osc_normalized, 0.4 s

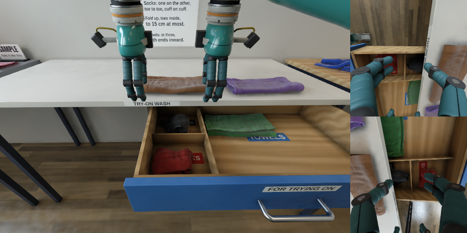R 548 -88 909, 13 1 -99, -99 -1 -13, 66, tips 0 -42 145, 12 40 147, -12 41 147. L 553 92 908, 14 1 -99, 99 -1 14, 65, tips 0 42 145, 12 -41 147, -12 -41 146. Base. Head 0 35. Camera 196 0 1063, 81 0 -58, 0 -100 0

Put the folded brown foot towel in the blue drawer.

[0.001, -0.002, 0.000, 0.000, 0.000, 0.000, -0.05, 0.000, 0.000, 0.000, 0.000, 0.000, 0.000, 0.000, 0.000, 0.000, 0.000, 0.000, 0.000, 0.000, 0.000, 0.000, -0.05, 0.000, 0.000, 0.000, 0.000, 0.000, 0.000, 0.000, 0.000, 0.000, 0.171, -0.001, 0.000, 0.000, 0.000]
